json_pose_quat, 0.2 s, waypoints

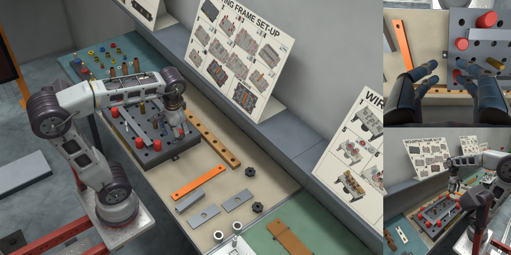R 575 -41 134, 0 2 -100, -4 100 2, 35, tips 18 -25 146, 18 25 147, -18 25 147, -18 -26 146. Base. Camera 86 -825 1161, 40 55 -73, 81 -59 0
{"arm": {"position": [0.575, -0.041, 0.134], "rotation": [0.000, -0.018, 1.000, 0.008], "gripper": 0.035, "thumb": [0.018, -0.025, 0.146], "index": [0.018, 0.025, 0.147], "middle": [-0.018, 0.025, 0.147], "ring": [-0.018, -0.026, 0.146]}, "base": [0.000, 0.000, 0.000]}

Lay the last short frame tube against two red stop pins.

{"arm": {"position": [0.559, -0.094, 0.129], "rotation": [0.000, 0.013, 1.000, 0.005], "thumb": [0.018, -0.026, 0.146], "index": [0.018, 0.026, 0.147], "middle": [-0.018, 0.026, 0.147]}}
